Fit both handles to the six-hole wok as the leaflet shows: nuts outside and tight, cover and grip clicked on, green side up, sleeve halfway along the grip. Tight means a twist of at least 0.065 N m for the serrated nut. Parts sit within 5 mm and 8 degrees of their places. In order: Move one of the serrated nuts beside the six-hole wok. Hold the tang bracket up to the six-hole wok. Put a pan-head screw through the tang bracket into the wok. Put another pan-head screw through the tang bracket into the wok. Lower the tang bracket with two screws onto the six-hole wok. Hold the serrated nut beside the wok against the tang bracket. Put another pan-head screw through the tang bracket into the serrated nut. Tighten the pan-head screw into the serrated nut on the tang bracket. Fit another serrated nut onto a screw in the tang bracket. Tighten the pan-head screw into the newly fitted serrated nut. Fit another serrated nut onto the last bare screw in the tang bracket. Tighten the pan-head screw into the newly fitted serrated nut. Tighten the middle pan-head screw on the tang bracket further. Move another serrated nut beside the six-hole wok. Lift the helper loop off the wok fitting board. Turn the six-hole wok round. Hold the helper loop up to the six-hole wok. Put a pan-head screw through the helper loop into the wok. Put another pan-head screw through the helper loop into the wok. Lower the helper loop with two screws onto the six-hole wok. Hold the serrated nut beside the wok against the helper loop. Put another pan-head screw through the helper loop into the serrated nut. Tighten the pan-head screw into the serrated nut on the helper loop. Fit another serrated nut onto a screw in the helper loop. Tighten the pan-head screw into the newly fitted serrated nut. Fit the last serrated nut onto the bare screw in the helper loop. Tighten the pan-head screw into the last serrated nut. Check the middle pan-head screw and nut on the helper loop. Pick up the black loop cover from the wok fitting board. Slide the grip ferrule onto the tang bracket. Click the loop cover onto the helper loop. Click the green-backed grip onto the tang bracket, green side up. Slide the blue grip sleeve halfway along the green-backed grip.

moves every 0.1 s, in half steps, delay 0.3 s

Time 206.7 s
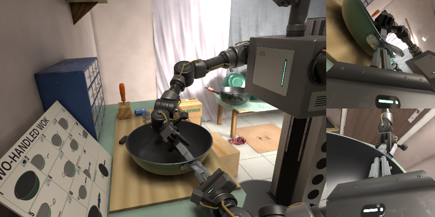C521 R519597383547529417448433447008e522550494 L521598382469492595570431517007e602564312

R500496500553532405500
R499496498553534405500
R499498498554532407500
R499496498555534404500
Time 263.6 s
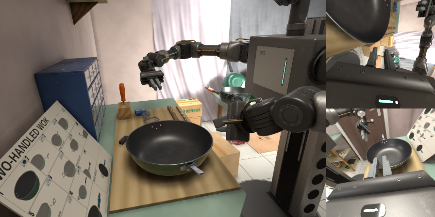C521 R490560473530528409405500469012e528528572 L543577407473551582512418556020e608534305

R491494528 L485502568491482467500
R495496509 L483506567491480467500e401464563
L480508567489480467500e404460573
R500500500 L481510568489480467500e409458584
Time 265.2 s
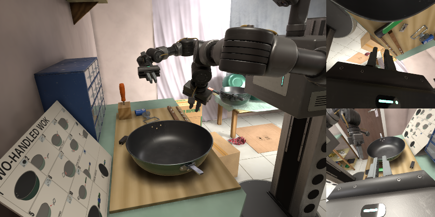C521 R485556489527528408404500472012e534526580 L529584463496588547419469550020e545513368

L480510567482472480500
L481510564483472482500
L482508552485478487500
L488506536490484492500
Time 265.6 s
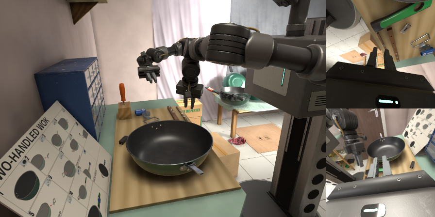C521 R485556489527528408404500472012e534526580 L526586475501593538409486538020e541511390

L493502519496492495500
L500502504499496498500
hold
hold
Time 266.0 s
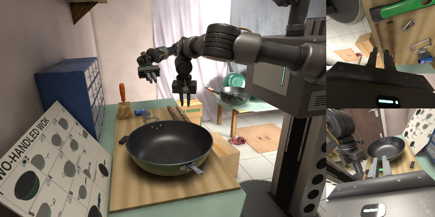C521 R485557490527528408404500472012e534526580 L522588487506596528403500523020e542511410

L500498500
hold
B500500499
B500500489
B500500473
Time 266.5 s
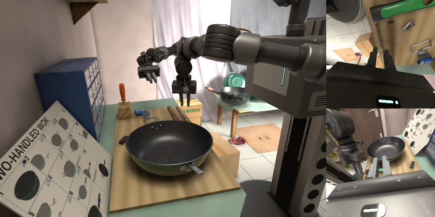C521 R485556489527528408404500472012e534526580 L522588487506596528402500522020e542511411

R503500505 B500500461
L503500505 B500500463
B500500478
R499498494
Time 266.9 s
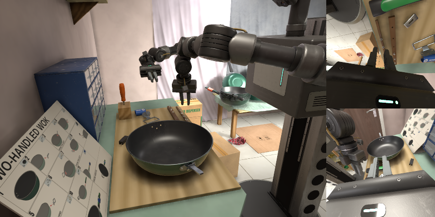C521 R486556494524528407403500475012e538526583 L523588490507596528403500525020e541511415

L497500493
L497500495
hold
hold
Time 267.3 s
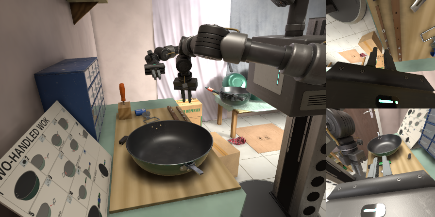C521 R489556506517528405402500482012e547526591 L525588499509596527405500532020e538511422

R500500500
hold
hold
hold
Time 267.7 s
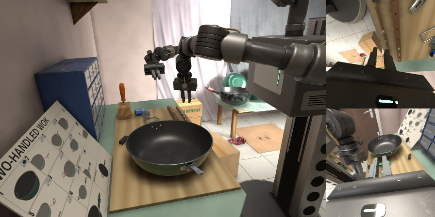C521 R488556506517528406402500482012e547526590 L525588499509596527405500532020e538511422

L501526502
L500554500
L500570500
L500564500
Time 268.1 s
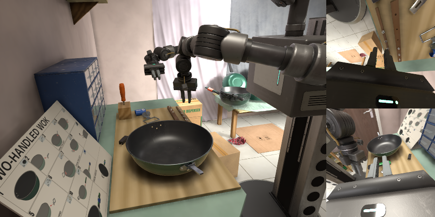C521 R488556505517528406402500482012e546526590 L525588499509596527405500532020e538511422

L501540502
L502516499
hold
hold
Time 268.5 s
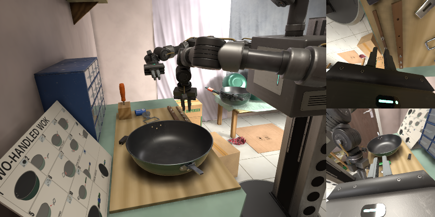C521 R488557505517528406402500482012e547526590 L525601499509596527405500532020e536519422

hold
L497524499
L497546497500502500500
L498548496
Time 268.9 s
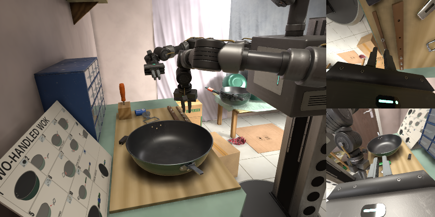C521 R488556505517528406402500482012e547526590 L525602499509596527405500532020e536521422

L498532496
L501518497
L502510499
L500504500
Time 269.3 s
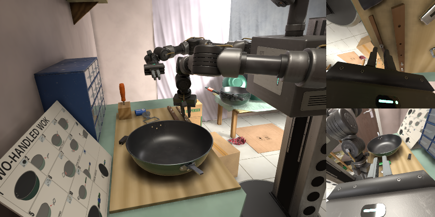C521 R488557505517528406402500482012e547526590 L525609499510596527405500533020e536525423

hold
hold
hold
L502498499498500501480
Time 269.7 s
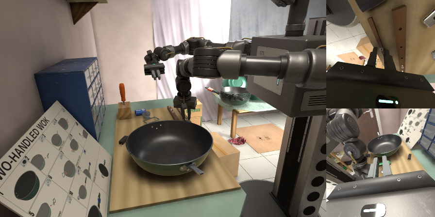C521 R488556505517528406402500482012e547526590 L525611498509596527405500533020e536527423

hold
L500500500500500500500
hold
L500484500
L500456500
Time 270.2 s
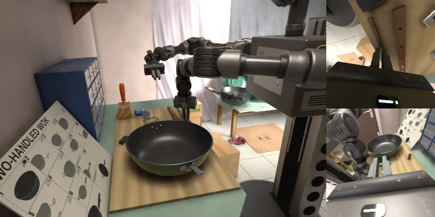C521 R488556505517528406402500482012e547526590 L525611498509596526405500533007e536527423

L500426500e504444494
L500408500
L502412499
L502434499
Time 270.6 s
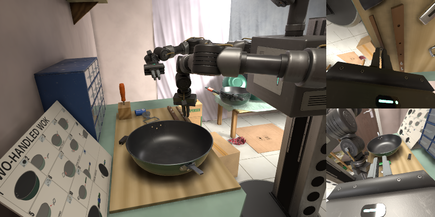C521 R488557505518528406402500482012e547526590 L525606499509596527405500533007e536525423

L500458500
hold
hold
hold
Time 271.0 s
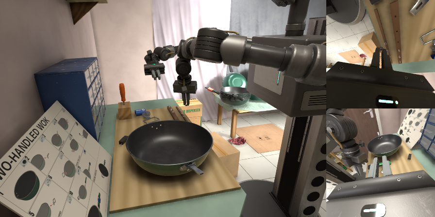C521 R488556505517528406402500482012e546526590 L525590498509596527405500533007e537513422

B500500501
B500500511
B500500527
R499500494 L498498496 B500500540
B500500539
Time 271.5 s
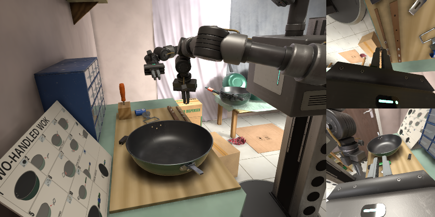C521 R488556505518528406402500482012e546526590 L525589498509596527405500532007e537512422

L500500496 B500500525
R502498504
R502498510 L503500507
hold
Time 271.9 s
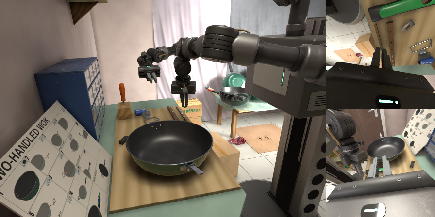C521 R484557488528528408404500471012e535526581 L521589485507596528403500522007e542511412

R500500500
hold
hold
hold
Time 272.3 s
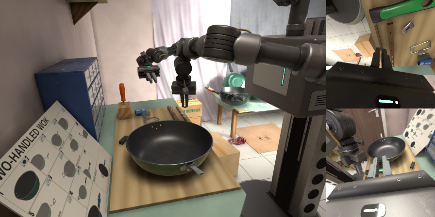C521 R485556489528528408404500471012e533525579 L522589486506596527402500522007e543512411

hold
hold
hold
L509494476508512507500
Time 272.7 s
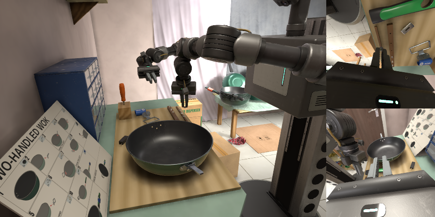C521 R485556488528528408404500471012e533525579 L522589486506596528402500522007e543512411

L517490455513526514500
L519488441517532517500
L521488440517534517500
L520488442517532518500
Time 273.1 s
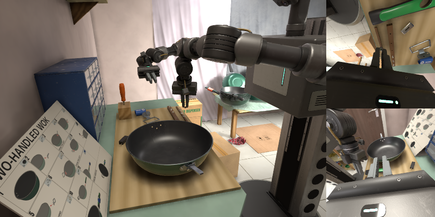C521 R485556489528528408404500471012e533525579 L522588483505595530404496527007e542511408

L520490444516532519500
L520490442516532519500
L519488441515532522500
L519486441515530524500e528502408
